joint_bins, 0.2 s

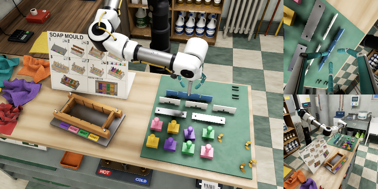R joints 47 56 -54 89 -100 90 81, 473 -275 81, -14 18 -97, -55 80 23, 44, tips 0 -18 199, 29 17 200, -29 17 200. Torso joints 496. Base. Camera 899 -878 914, -51 39 -76, 66 75 -6

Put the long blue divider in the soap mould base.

124 128 128 127 127 122 126 63 128 128 128 128 128 128 128 128 128 128 128 128 128
